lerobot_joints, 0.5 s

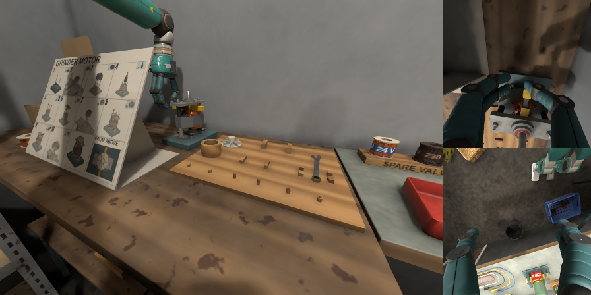R joints 79 111 -53 131 113 -88 -47, 304 -357 195, 0 0 -100, 0 100 0, 126, tips 0 -75 146, 12 74 147, -12 74 147. L joints 106 90 -112 64 -63 82 7, 445 596 128, -7 -2 -100, 95 32 -7, 22, tips 0 20 146, 12 -19 147, -12 -19 147. Torso joints 470. Base. Head 44 23. Camera 174 65 197, 66 65 -38, 70 -71 0
{"right_j1.pos": 78.6, "right_j2.pos": 110.9, "right_j3.pos": -53.0, "right_j4.pos": 131.2, "right_j5.pos": 113.1, "right_j6.pos": -88.3, "right_j7.pos": -46.8, "right_grip.pos": 100, "right_thumb_x.pos": 0.0, "right_thumb_y.pos": -74.9, "right_thumb_z.pos": 145.6, "right_index_x.pos": 11.5, "right_index_y.pos": 73.6, "right_index_z.pos": 146.7, "right_middle_x.pos": -11.5, "right_middle_y.pos": 73.6, "right_middle_z.pos": 146.7, "left_j1.pos": 106.1, "left_j2.pos": 90.2, "left_j3.pos": -112.4, "left_j4.pos": 63.7, "left_j5.pos": -63.4, "left_j6.pos": 81.9, "left_j7.pos": 7.0, "left_grip.pos": 18, "left_thumb_x.pos": 0.0, "left_thumb_y.pos": 20.3, "left_thumb_z.pos": 145.5, "left_index_x.pos": 11.5, "left_index_y.pos": -19.0, "left_index_z.pos": 146.8, "left_middle_x.pos": -11.5, "left_middle_y.pos": -19.0, "left_middle_z.pos": 146.6, "t1.pos": 470.3, "forward.pos": 0.0, "left.pos": 0.0, "turn_left.pos": 0.0, "pan.pos": 44.4, "tilt.pos": 22.6}

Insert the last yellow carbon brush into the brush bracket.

{"right_j1.pos": 78.6, "right_j2.pos": 110.9, "right_j3.pos": -53.0, "right_j4.pos": 131.3, "right_j5.pos": 113.1, "right_j6.pos": -88.3, "right_j7.pos": -46.8, "right_grip.pos": 100, "right_thumb_x.pos": 0.0, "right_thumb_y.pos": -74.9, "right_thumb_z.pos": 145.6, "right_index_x.pos": 11.5, "right_index_y.pos": 73.6, "right_index_z.pos": 146.7, "right_middle_x.pos": -11.5, "right_middle_y.pos": 73.6, "right_middle_z.pos": 146.7, "left_j1.pos": 106.7, "left_j2.pos": 89.9, "left_j3.pos": -112.0, "left_j4.pos": 65.9, "left_j5.pos": -63.9, "left_j6.pos": 81.7, "left_j7.pos": 9.6, "left_grip.pos": 18, "left_thumb_x.pos": 0.0, "left_thumb_y.pos": 20.3, "left_thumb_z.pos": 145.5, "left_index_x.pos": 11.5, "left_index_y.pos": -18.4, "left_index_z.pos": 146.8, "left_middle_x.pos": -11.5, "left_middle_y.pos": -19.1, "left_middle_z.pos": 146.5, "t1.pos": 470.2, "forward.pos": 0.0, "left.pos": 0.0, "turn_left.pos": 0.0, "pan.pos": 44.4, "tilt.pos": 22.6}
